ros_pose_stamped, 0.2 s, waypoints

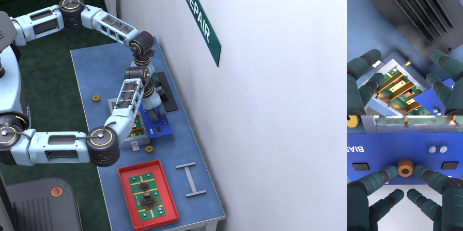R 568 -59 900, 33 1 -94, -2 100 1, 17, tips 18 -16 131, 19 17 131, -19 10 129, -19 -9 129. L 542 89 887, -1 0 -100, 75 -66 -1, 62, tips 19 39 131, 19 -39 131, -19 -39 131, -19 39 131. Base. Camera 253 -1244 2349, 19 61 -77, 96 -26 3
right_pose: {position: {x: 0.5680, y: -0.0595, z: 0.9001}, orientation: {x: -0.008, y: 0.985, z: 0.005, w: 0.170}}
right_gripper: {position: 0.0172}
right_thumb: {thumb_x: 0.0182, thumb_y: -0.0163, thumb_z: 0.1313}
right_index: {index_x: 0.0186, index_y: 0.0172, index_z: 0.1310}
right_middle: {middle_x: -0.0186, middle_y: 0.0101, middle_z: 0.1291}
right_ring: {ring_x: -0.0186, ring_y: -0.0095, ring_z: 0.1289}
left_pose: {position: {x: 0.5423, y: 0.0888, z: 0.8873}, orientation: {x: -0.911, y: -0.412, z: 0.006, w: 0.001}}
left_gripper: {position: 0.0617}
left_thumb: {thumb_x: 0.0187, thumb_y: 0.0391, thumb_z: 0.1311}
left_index: {index_x: 0.0186, index_y: -0.0388, index_z: 0.1313}
left_middle: {middle_x: -0.0186, middle_y: -0.0388, middle_z: 0.1313}
left_ring: {ring_x: -0.0186, ring_y: 0.0387, ring_z: 0.1308}
base: {forward: 0.0000, left: 0.0000, turn_left: 0.000}

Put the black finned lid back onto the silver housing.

right_pose: {position: {x: 0.5141, y: -0.0277, z: 0.9181}, orientation: {x: -0.011, y: 0.986, z: 0.003, w: 0.166}}
right_gripper: {position: 0.0020}
right_thumb: {thumb_x: 0.0182, thumb_y: -0.0108, thumb_z: 0.1297}
right_index: {index_x: 0.0186, index_y: 0.0087, index_z: 0.1285}
right_middle: {middle_x: -0.0186, middle_y: 0.0075, middle_z: 0.1281}
right_ring: {ring_x: -0.0186, ring_y: -0.0070, ring_z: 0.1280}
left_pose: {position: {x: 0.5811, y: 0.1095, z: 0.8749}, orientation: {x: -0.803, y: -0.596, z: 0.001, w: 0.000}}
left_gripper: {position: 0.0623}
left_thumb: {thumb_x: 0.0187, thumb_y: 0.0393, thumb_z: 0.1311}
left_index: {index_x: 0.0186, index_y: -0.0393, index_z: 0.1313}
left_middle: {middle_x: -0.0186, middle_y: -0.0388, middle_z: 0.1311}
left_ring: {ring_x: -0.0186, ring_y: 0.0391, ring_z: 0.1308}
